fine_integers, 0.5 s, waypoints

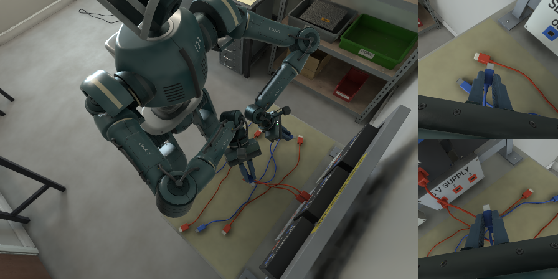R 417 -53 173, 61 -29 -74, -44 -90 -2, 15. L 407 221 67, 55 41 -72, 59 -81 -1, 15. Base. Camera 542 -296 945, -37 30 -88, 74 67 -8
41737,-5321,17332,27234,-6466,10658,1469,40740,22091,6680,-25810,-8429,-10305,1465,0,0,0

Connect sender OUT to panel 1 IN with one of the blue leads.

52775,4931,23549,29281,-783,11479,653,52195,20461,6878,-28863,-978,-11401,665,8,1,0
